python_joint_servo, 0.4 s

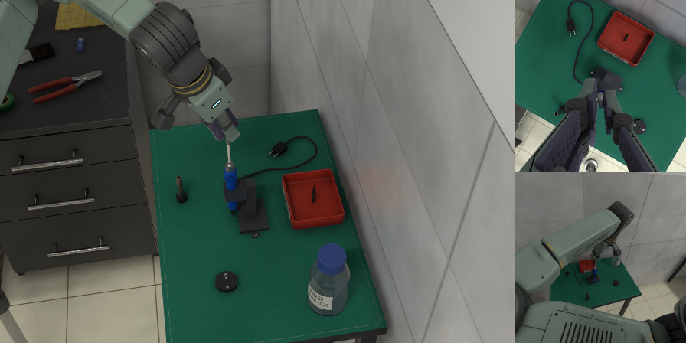R joints -80 104 69 131 88 95 94, 625 114 234, 31 21 -93, 55 -83 0, 6. Torso joints 510. Camera 619 -687 1020, 4 67 -74, 100 -8 -2
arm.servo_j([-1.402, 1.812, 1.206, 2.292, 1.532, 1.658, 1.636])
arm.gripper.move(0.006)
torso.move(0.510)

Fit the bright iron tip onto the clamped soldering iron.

arm.servo_j([-1.403, 1.808, 1.215, 2.297, 1.540, 1.653, 1.633])
arm.gripper.move(0.000)
